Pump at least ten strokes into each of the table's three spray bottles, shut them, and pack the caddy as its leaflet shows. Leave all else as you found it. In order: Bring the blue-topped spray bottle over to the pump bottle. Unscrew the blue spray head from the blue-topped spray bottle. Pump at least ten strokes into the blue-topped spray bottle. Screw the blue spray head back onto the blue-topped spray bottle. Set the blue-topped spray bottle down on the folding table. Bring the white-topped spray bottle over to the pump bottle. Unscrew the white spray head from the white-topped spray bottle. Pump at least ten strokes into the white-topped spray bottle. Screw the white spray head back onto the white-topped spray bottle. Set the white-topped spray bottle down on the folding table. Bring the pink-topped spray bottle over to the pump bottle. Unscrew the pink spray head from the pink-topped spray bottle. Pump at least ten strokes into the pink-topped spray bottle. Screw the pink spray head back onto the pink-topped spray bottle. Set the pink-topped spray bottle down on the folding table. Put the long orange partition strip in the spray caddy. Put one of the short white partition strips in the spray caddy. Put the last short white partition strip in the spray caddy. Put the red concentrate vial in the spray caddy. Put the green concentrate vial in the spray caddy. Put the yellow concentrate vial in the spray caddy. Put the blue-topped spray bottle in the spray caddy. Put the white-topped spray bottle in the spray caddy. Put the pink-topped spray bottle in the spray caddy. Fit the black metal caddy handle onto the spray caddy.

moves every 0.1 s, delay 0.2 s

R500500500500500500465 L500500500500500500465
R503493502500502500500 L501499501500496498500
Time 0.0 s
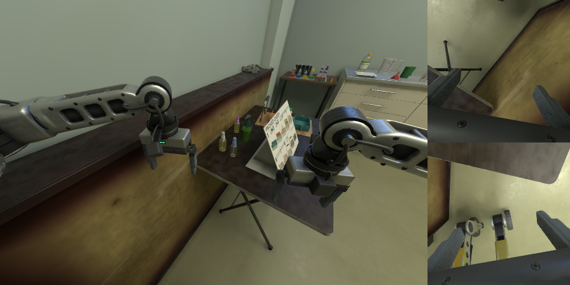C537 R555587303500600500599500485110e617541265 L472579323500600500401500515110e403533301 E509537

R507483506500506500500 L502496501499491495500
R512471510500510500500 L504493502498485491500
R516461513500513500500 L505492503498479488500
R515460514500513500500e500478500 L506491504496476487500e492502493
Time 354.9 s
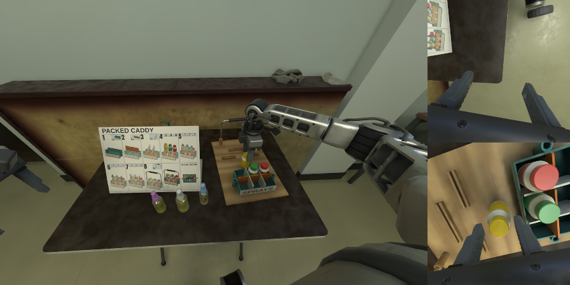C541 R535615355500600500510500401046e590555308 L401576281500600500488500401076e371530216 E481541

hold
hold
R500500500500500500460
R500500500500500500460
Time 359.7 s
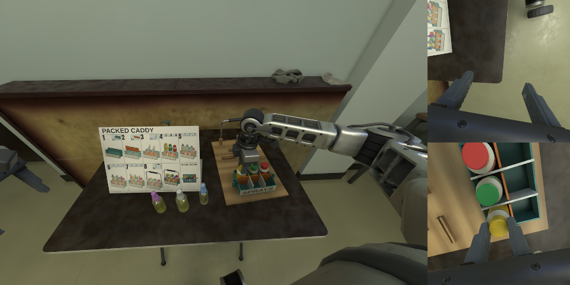C541 R527614336500600500512500401035e592557305 L401576281500600500488500401076e371530216 E481541

hold
hold
hold
hold
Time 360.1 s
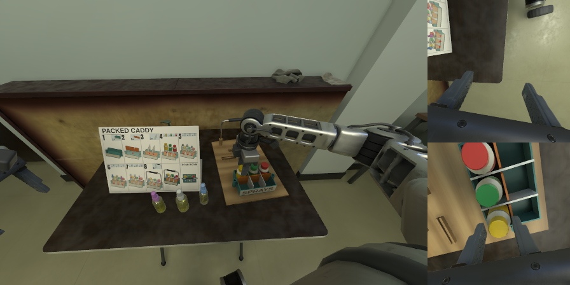C541 R527614336500600500511500401040e592557305 L401576281500600500488500401076e371530216 E481541

hold
hold
hold
hold
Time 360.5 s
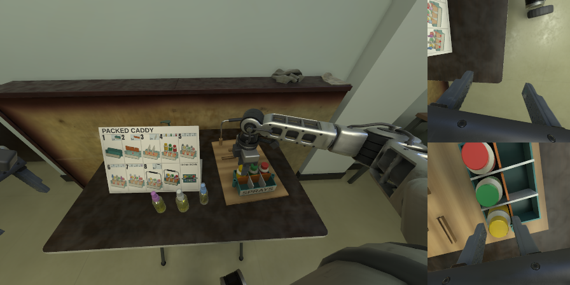C541 R527614336500600500511500401040e592557305 L401576281500600500488500401076e371530216 E481541

hold
hold
hold
R500490500
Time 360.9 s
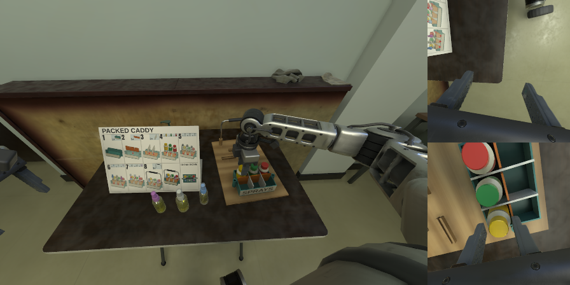C541 R527614336500600500511500401040e592557305 L401576281500600500488500401076e371530216 E481541

R498480499
R486479492
R473485483
R466489479
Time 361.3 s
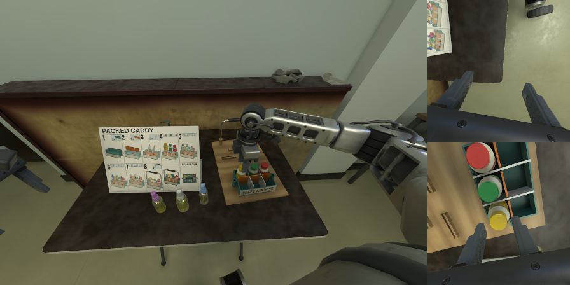C541 R526608336500600500511501401040e592555306 L401576281500600500488500401076e371530216 E481541

R463493477
R462494477
R463494477
R463494477
